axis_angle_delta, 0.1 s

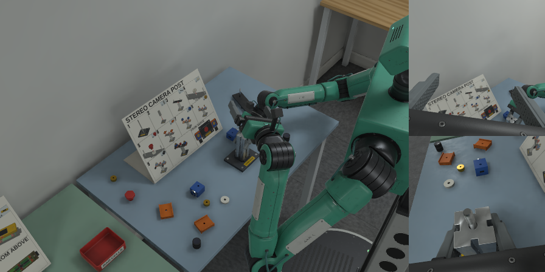R 551 -36 104, 21 78 -58, 97 -26 0, 40. L 441 223 550, 66 -75 -7, -71 -59 -38, 110. Base. Camera 126 1168 1444, 31 -63 -71, -90 -44 0

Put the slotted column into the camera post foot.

right position: 0.0 0.0 0.0; gripper: 5.4
left position: 0.0 0.0 0.0; rotation: 1.00 -0.01 -0.03 0.1
base: 0.0 0.0 0.0
